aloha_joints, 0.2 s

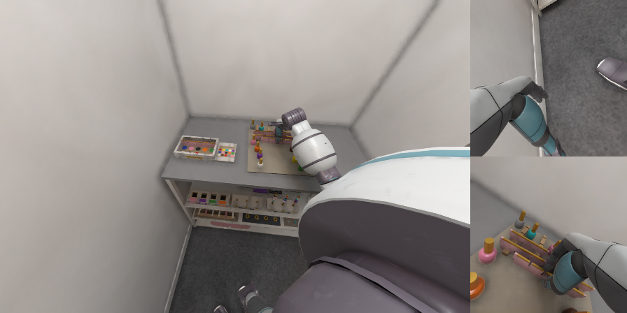R joints 10 35 18 102 16 -80 30, 572 -631 904, 0 -1 -100, 77 -64 0, 12, tips 22 42 154, 30 74 155, 6 74 154. L joints -10 11 -4 49 1 -23 -5, 78 366 272, -48 25 -84, -85 9 51, 119, tips 22 14 152, 30 -130 154, 6 -130 154. Torso joints 562. Base. Head -32 49. Camera 103 -41 1540, 56 -35 -75, -52 -85 0
[-0.179, 0.194, -0.064, 0.863, 0.011, -0.407, -0.094, 1.00, 0.022, 0.014, 0.152, 0.030, -0.130, 0.154, 0.006, -0.130, 0.154, 0.174, 0.608, 0.312, 1.781, 0.280, -1.389, 0.519, 0.10, 0.022, 0.042, 0.154, 0.030, 0.074, 0.155, 0.006, 0.074, 0.154, 0.562, 0.000, 0.000, 0.000, -0.550, 0.848]

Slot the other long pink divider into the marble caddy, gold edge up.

[-0.179, 0.194, -0.064, 0.863, 0.011, -0.406, -0.094, 1.00, 0.022, 0.014, 0.152, 0.030, -0.130, 0.154, 0.006, -0.130, 0.154, 0.174, 0.608, 0.313, 1.781, 0.280, -1.388, 0.519, 0.05, 0.022, 0.047, 0.154, 0.030, 0.070, 0.155, 0.006, 0.071, 0.154, 0.562, 0.000, 0.000, 0.000, -0.549, 0.848]
